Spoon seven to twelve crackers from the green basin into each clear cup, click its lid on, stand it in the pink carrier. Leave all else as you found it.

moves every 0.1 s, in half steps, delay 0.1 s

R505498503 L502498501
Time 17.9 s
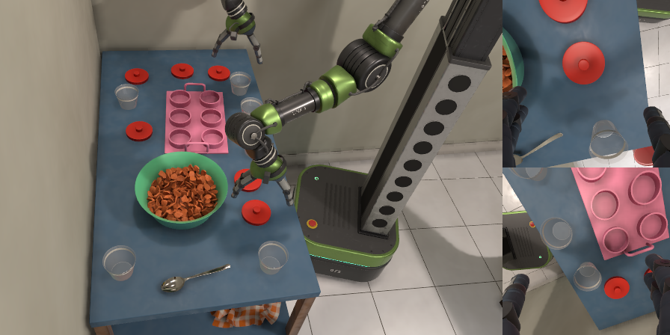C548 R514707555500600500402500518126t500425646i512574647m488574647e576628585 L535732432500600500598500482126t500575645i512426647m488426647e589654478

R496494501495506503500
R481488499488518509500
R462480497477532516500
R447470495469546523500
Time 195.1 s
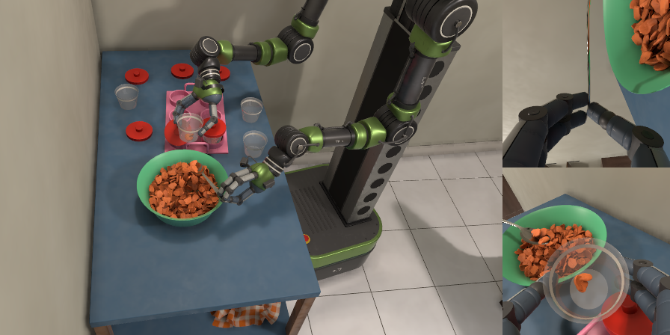C548 R481728490460556427413500548062t500460645i512540646m488539646e563709581 L508728427416504445514598486000t500509644i512495646m488495645e632713493

L427488467502570485500
L437492479503560487500
L449494488503548489500
L470496497502528493500
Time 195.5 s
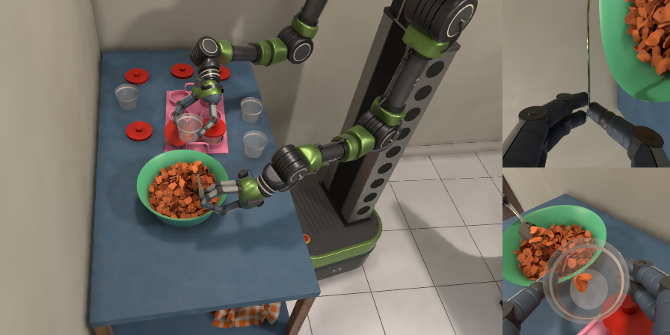C548 R481728490460556428413500548062t500460645i512540646m488539646e563709581 L496726420403513482516597482000t500509644i512495646m488495645e617713484

L486496502501514496500
hold
hold
hold
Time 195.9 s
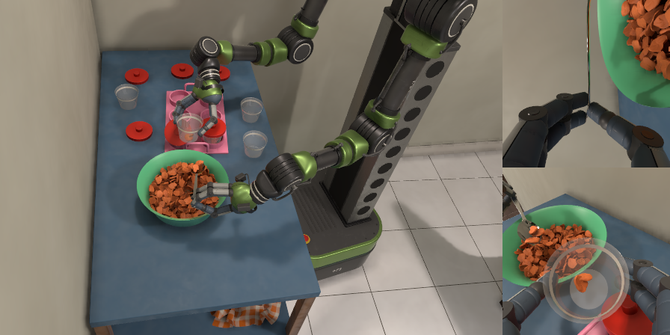C548 R481728490460556427413500548062t500460645i512540646m488539646e563709581 L492726420401516494517597481000t500509644i512495646m488495645e612711479

hold
hold
L491474496499500496500
R501498498 L481444490498502494500t500475485i500521487
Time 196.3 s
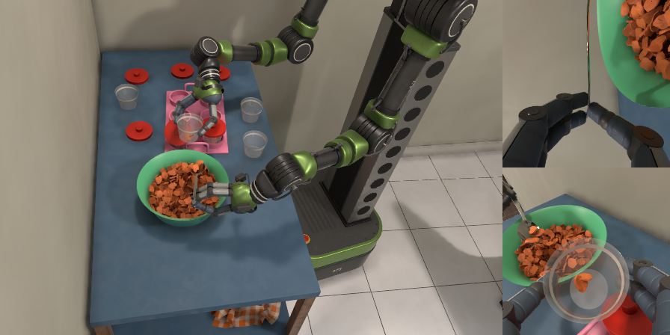C548 R481728490460556427413500548062t500460645i512540646m488539646e563709581 L492726420401516494517597481000t500509644i512495646m488495645e612711479

R502500477 L464408482497504490500
R501502450 L457388484496506486500
R502502421 L455390512491506488500
R501502407 L463406547483506490500
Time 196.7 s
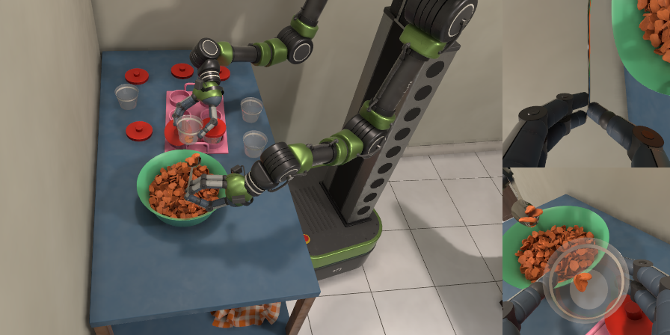C548 R481728487460556427412500548062t500460645i512540646m488539646e562708579 L487714417402521496521595479000t500509644i512495646m488495645e604709474

R502500411 L473430577469510493500
R504500427 L479446592456512497500
R505500455 L479454594440516499500
R503498479 L476456591428520500500
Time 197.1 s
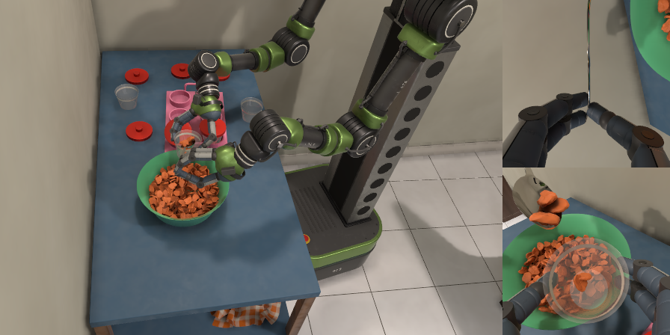C548 R481729472460556428413500548062t500460645i512540646m488539646e558706572 L481701427403526497525590464000t500509644i512495646m488495645e598708474

L475448593418524501500
L477444601411524500500
L480446613407526501500
L484452620407526501500
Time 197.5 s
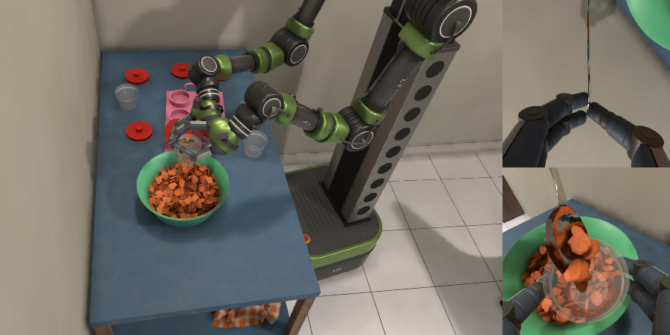C548 R482729469460556428413500548062t500460645i512540646m488539646e557705570 L477693442403525498519564426000t500509644i512495646m488495645e599709481

L489462623412524502500
L493474617418522501500
L497484598432518501500
L501494574449514501500
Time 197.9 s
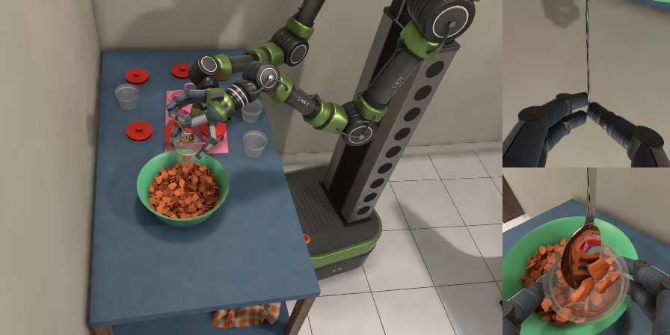C548 R482729469460556427413500548062t500460645i512540646m488539646e557705570 L474686462403525498506518402000t500509644i512495646m488495645e603710488

L501498543469508502500
L502494516488504503500
L502474483511498501500
R501498504 L503452448529492501500
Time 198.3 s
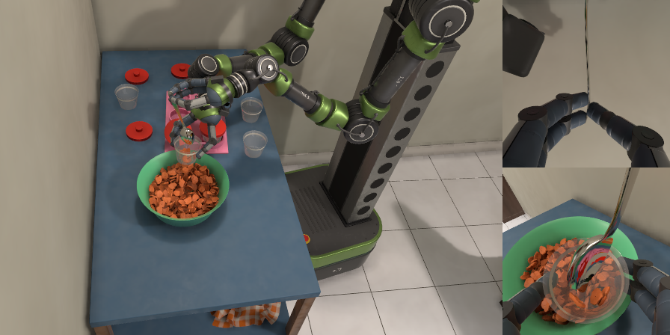C548 R482729469460556427413500548062t500460645i512540646m488539646e557705570 L473686472403524498500495400000t500509644i512495646m488495645e605711491

R503498518 L504438396552486501500
R501498537 L508444347566482501500
R502496557 L515488310571476502500
R502496570 L521542296566470506500
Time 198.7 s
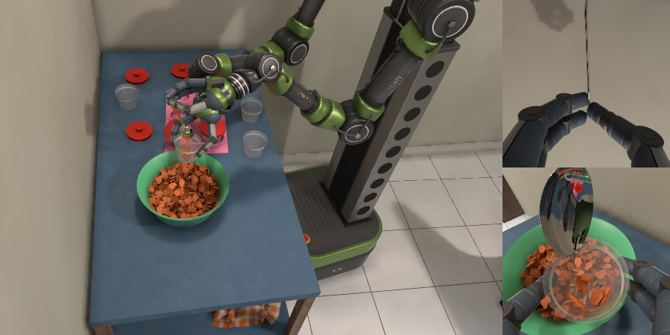C548 R482729471460556427413500548062t500460645i512540646m488539646e558705572 L474678458403524498507519402000t500509644i512495646m488495645e598709487

R503494576 L528598315554462509500
R503494576 L536630344544456511500
R501494568 L538650376538456511500
R502496555 L536660400540458512500
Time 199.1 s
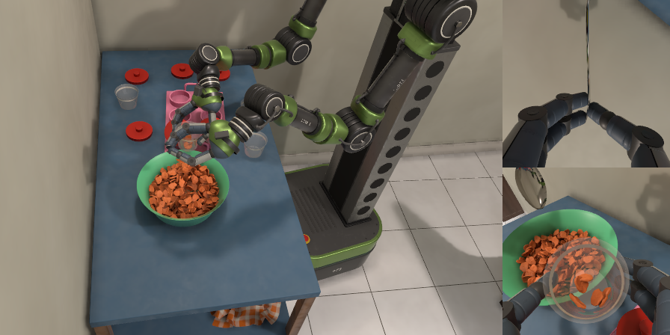C548 R481728483460556427413500548062t500460645i512540646m488539646e562708578 L478689425403521487522551417000t500509644i512495646m488495645e598708478

R500498533 L532664424544468511500
L525660446547478513500
L517632477537488509500
L505596505
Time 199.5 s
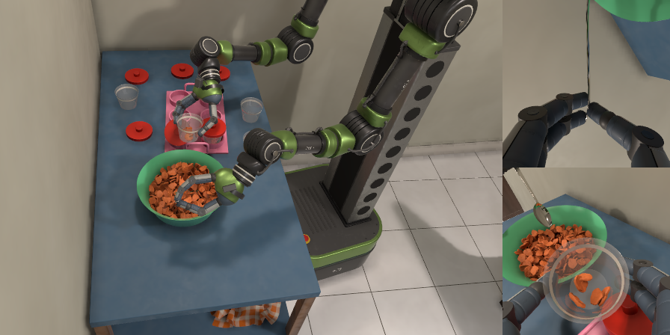C548 R481728490460556427413500548062t500460645i512540646m488539646e563709581 L483716410406519473532572438000t500509644i512495646m488495645e604710478

L495558534502498499500
R503498503 L485536554489502497500
L482522565484502496500
L480516567486504495500
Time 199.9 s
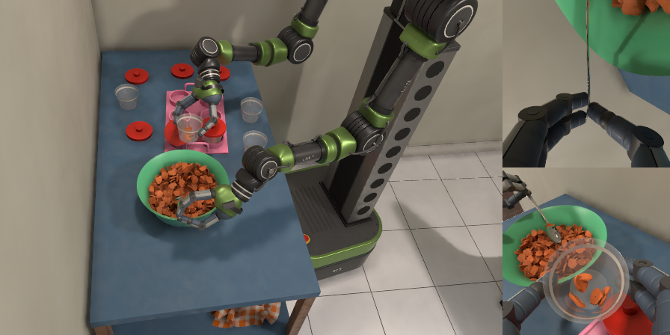C548 R481728490460556427413500548062t500460645i512540646m488539646e563709581 L483730413406519472532576444000t500509644i512495646m488495645e606710480

L483512562493502498500
L487512555500500500500
L494512539511498503500
L502512522522496507500
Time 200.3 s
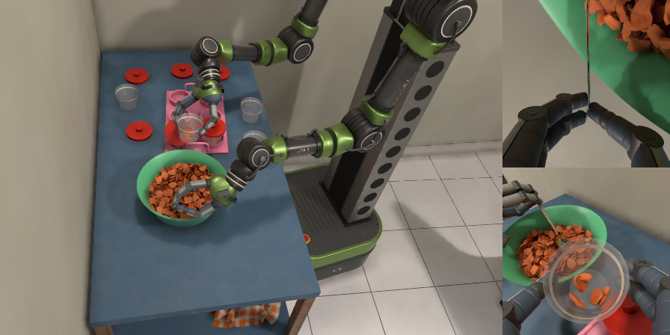C548 R481728490460556427413500548062t500460645i512540646m488539646e563709581 L479733424406519472533573440000t500509644i512496645m488494646e606711483

L508504506529494507500
L512500497531494507500
L514494492531492508500
L515490488531492508500
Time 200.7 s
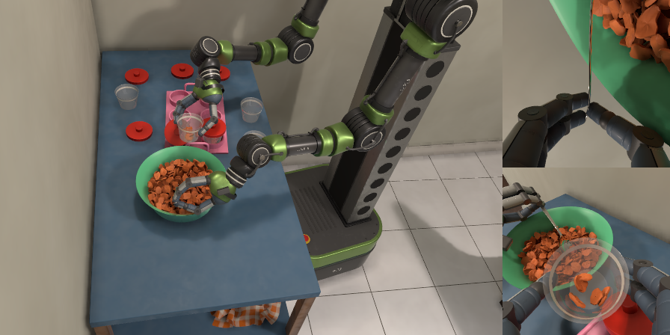C548 R482728490460556427413500548062t500460645i512540646m488539646e563709581 L480733426406520472532581451000t500509644i512496645m488494646e606711482

L519486485532494510500
L523480484534496510500
L529476484531500508500
L535472483531506508500
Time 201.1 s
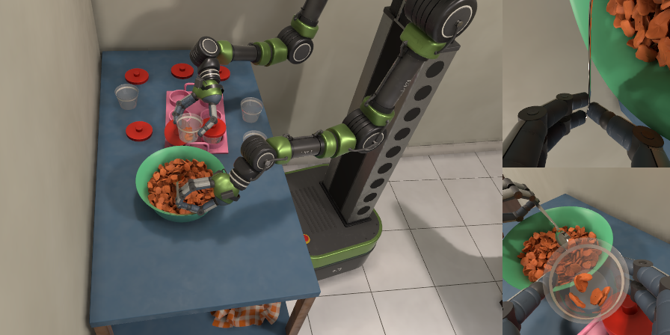C548 R481728490460556427413500548062t500460645i512540646m488539646e563709581 L482732423406520472529590467000t500509644i512495645m488494646e608711482

L539474484525518508500
L541476483517528508500
L536482488508532508500
L531486492502530506500
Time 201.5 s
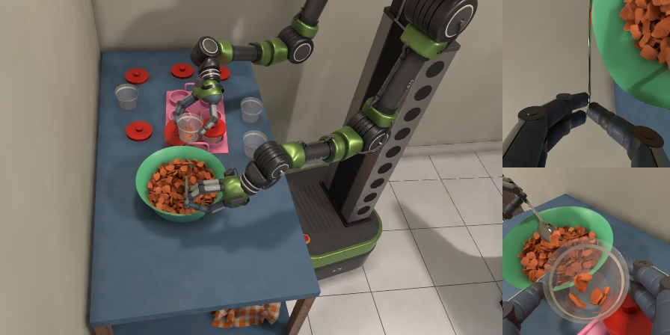C548 R481728490460556427413500548062t500460645i512540646m488539646e563709581 L488728421404520483523595480000t500509644i512495645m488494646e610711480

L520490497499522504500
R501498502 L510494499
hold
hold
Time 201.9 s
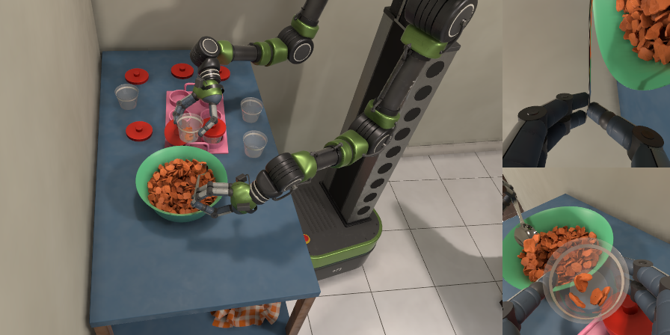C548 R481728490460556427413500548062t500460645i512540646m488539646e563709581 L492726420402517497517596477000t500509644i512496645m488494646e611711479

Li500520489
hold
hold
hold
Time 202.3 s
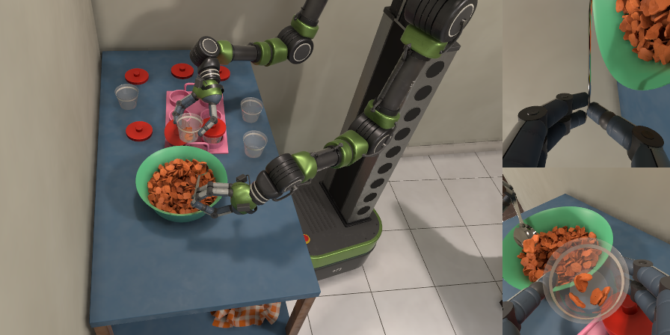C548 R481728490460556427413500548062t500460645i512540646m488539646e563709581 L492726420401517497517596477000t500509644i512495645m488494646e611711479

hold
hold
L492478500501498498500
R501498498 L481456499501498496500
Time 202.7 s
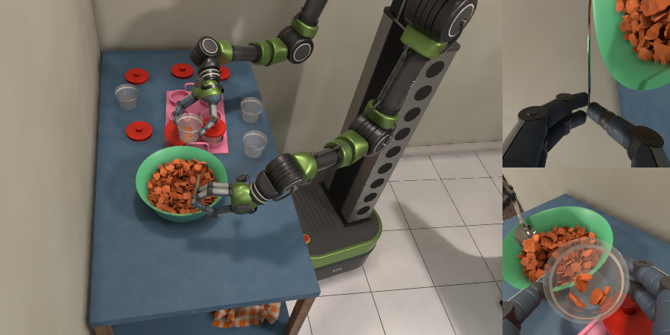C548 R481728490460556427413500548062t500460645i512540646m488539646e563709581 L492726420402517497517596477000t500509644i512495645m488494646e611711479

R499500482 L467426498502498493500
R498502459 L457408501502498491500
R497502435 L454398512499498490500
R496502422 L456402530496500491500
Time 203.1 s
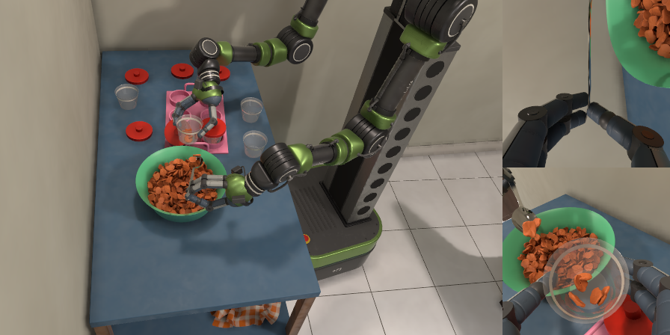C548 R481728487460556427412500548062t500460645i512540646m488539646e562709579 L487716419402520496521595478000t500509644i512495645m488494646e606710475

R497502426 L468422558488502493500
R499502440 L478444582479506497500
R501500465 L484458591461510500500
L483460585444516500500
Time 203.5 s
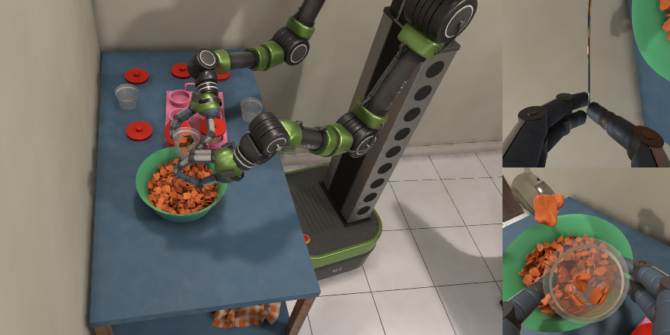C548 R480729475460556428413500548062t500460645i512540646m488539646e558706573 L481703427403525495525593473000t500509644i512495645m488494646e599708474

R501498498 L478456582430518502500
L476456583423520499500
L478452590419522500500
L480448598416524501500
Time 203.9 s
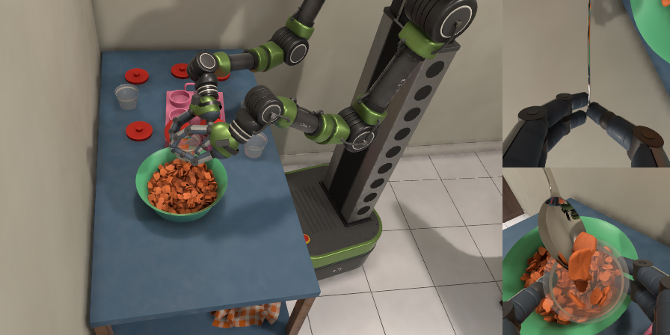C548 R480729473460556427413500548062t500460645i512540646m488539646e557705572 L477696441403524496521577439000t500509644i512495646m488494646e599709481

L485450607416524501500
L488458613416522501500
L492470614419522500500
L495480607426520501500
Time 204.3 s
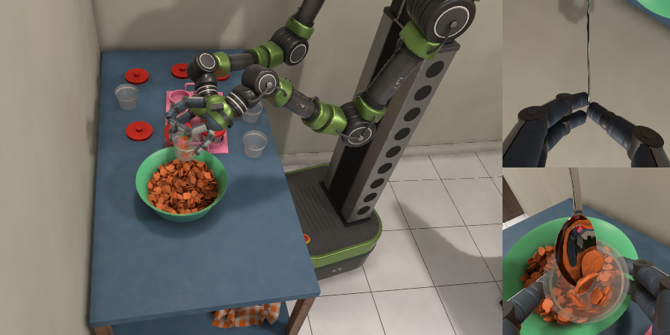C548 R480729473460556427413500548062t500460645i512540646m488539646e557705572 L473688458403523498511538408000t500509644i512495646m488494646e601710487

L498488587438516502500
L500496564455512501500
L502498539473508501500
L502496514490504501500
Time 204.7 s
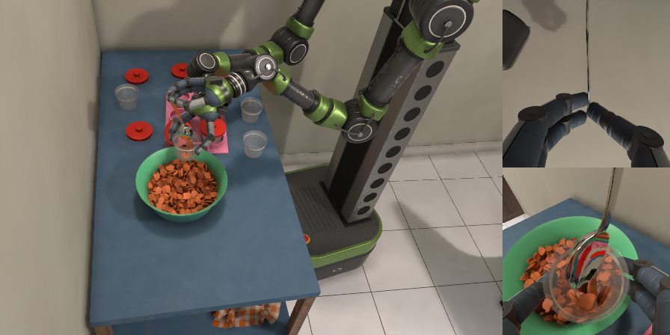C548 R480729473460556427413500548062t500460645i512540646m488539646e557705572 L472686473403523498502501400000t500509644i512495646m488495646e604711491

L502476483511498501500
R501498504 L502452452527492501500
R501496518 L504436404550486501500
R501496537 L507440360566482499500
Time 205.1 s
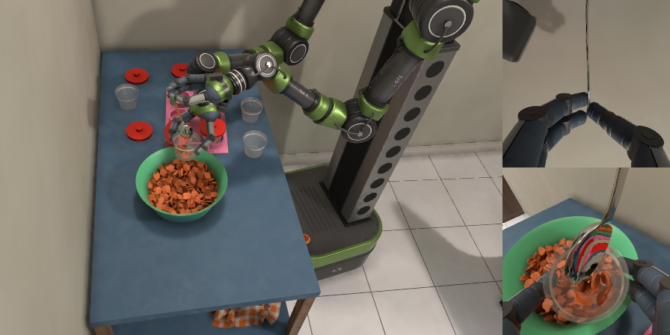C548 R480729473460556427413500548062t500460645i512540646m488539646e557705572 L472683472403522499502502400000t500509644i512495646m488495646e603710491

R502496557 L514486323577480501500
R503496567 L522540313581480502500
R503496576 L535604342585480503500
R503494576 L546644383586478505500
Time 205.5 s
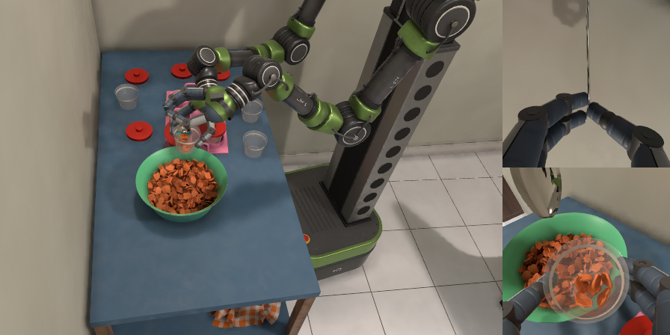C548 R480729481460556427413500548062t500460645i512540646m488539646e560707576 L474679446403522498512541410000t500509644i512495646m488495646e595708482

R501494568 L551668427584478505500
R501494553 L550670452578480505500
R500498533 L540644471565484504500
R500498516 L530612482549488504500
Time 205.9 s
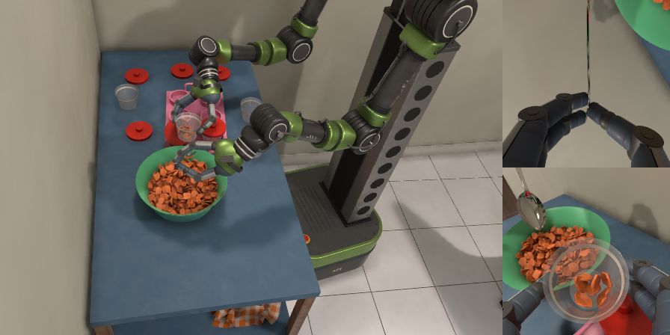C548 R480728492460556427413500548062t500460645i512540646m488539646e563709581 L481705430402520496518579442000t500509644i512495646m488494646e605710479

L518566491527492501500
L510530497513496501500
L504506501
hold
